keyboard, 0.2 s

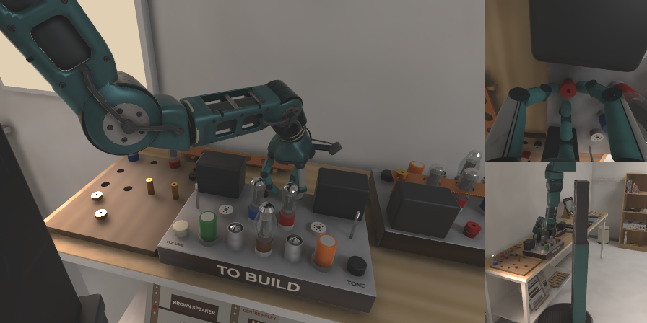R 111 410 545, 0 100 0, -61 1 -79, 33, tips 0 -24 153, 23 13 154, -20 12 152. Base. Camera 497, 1 52 85, 100 -2 0

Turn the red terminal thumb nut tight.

> a2 s9 x3
